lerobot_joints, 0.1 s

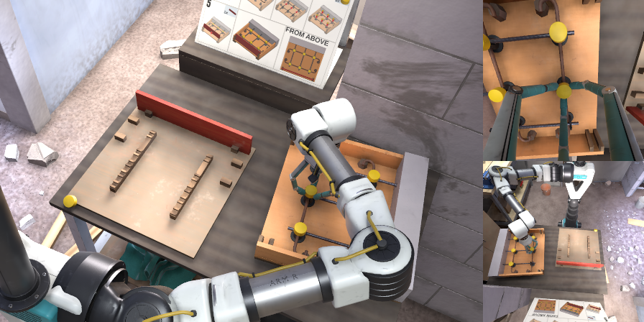R joints 120 59 -121 105 99 -78 -18, 586 -367 83, 0 0 -100, 51 86 0, 25, tips 0 -18 199, 17 10 199, -17 10 199. Torso joints 283. Base. Camera -186 -400 1243, 55 16 -82, 37 -93 6
{"j1.pos": 119.9, "j2.pos": 59.2, "j3.pos": -121.1, "j4.pos": 105.0, "j5.pos": 99.2, "j6.pos": -77.7, "j7.pos": -17.6, "grip.pos": 15, "thumb_x.pos": 0.0, "thumb_y.pos": -17.9, "thumb_z.pos": 198.9, "index_x.pos": 16.9, "index_y.pos": 10.1, "index_z.pos": 199.2, "middle_x.pos": -16.9, "middle_y.pos": 10.2, "middle_z.pos": 198.9, "t1.pos": 282.8, "forward.pos": 0.0, "left.pos": 0.0, "turn_left.pos": 0.0}

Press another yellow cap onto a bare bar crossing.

{"j1.pos": 119.5, "j2.pos": 59.2, "j3.pos": -121.2, "j4.pos": 105.1, "j5.pos": 98.9, "j6.pos": -77.2, "j7.pos": -17.4, "grip.pos": 6, "thumb_x.pos": 0.0, "thumb_y.pos": -7.9, "thumb_z.pos": 195.9, "index_x.pos": 2.1, "index_y.pos": 2.7, "index_z.pos": 194.2, "middle_x.pos": -2.2, "middle_y.pos": 2.1, "middle_z.pos": 193.3, "t1.pos": 282.8, "forward.pos": -0.2, "left.pos": 0.0, "turn_left.pos": 0.0}
